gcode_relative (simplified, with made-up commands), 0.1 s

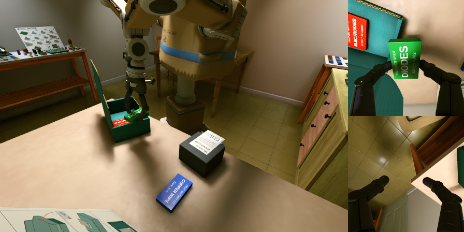R 271 -223 131, 16 -6 -98, 39 92 1, 64, tips 0 -40 146, 0 40 147. L 347 214 131, 16 8 -98, -43 90 0, 45, tips 0 30 146, 0 -31 146. Base. Camera 445 744 465, -37 -75 -54, -90 43 2

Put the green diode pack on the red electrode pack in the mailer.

T1 G91 G1 X0.2 Y0.4 Z0.0 A0.0 B0.0 C0.0 S63.6
T2 G91 G1 X0.2 Y0.4 Z-0.2 A0.0 B0.0 C0.0 S29.9
M100 (base) -1.0 -6.7 -1.2
